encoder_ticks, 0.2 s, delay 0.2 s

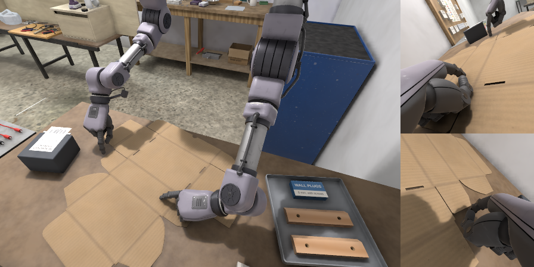R joints -21 3 95 16 -41 -23, 317 -259 16, -5 -1 -100, 96 27 -5, 0, tips 33 78 95, 26 110 121, 5 40 64, -11 37 59, -27 36 54. L joints 20 4 37 70 -65 -102, 417 120 -19, -3 -37 -93, -38 86 -33, 0, tips 33 -80 92, 27 -118 118, 5 -40 64, -11 -38 59, -27 -36 54. Torso joints 705. Base. Camera 660 284 561, -66 -31 -69, -43 90 1
1812,2078,3123,2231,1576,1785,0,33,78,95,26,110,121,5,40,64,-11,37,59,-27,36,54,2274,2092,2474,2845,1308,883,0,33,-80,92,27,-118,118,5,-40,64,-11,-38,59,-27,-36,54,705,0,0,2048

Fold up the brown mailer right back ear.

1820,2054,3110,2212,1582,1779,0,33,78,95,27,110,121,5,40,64,-11,37,59,-27,36,54,2273,2092,2472,2832,1319,888,0,33,-75,98,25,-99,124,5,-40,64,-11,-37,60,-27,-36,54,704,0,0,2048
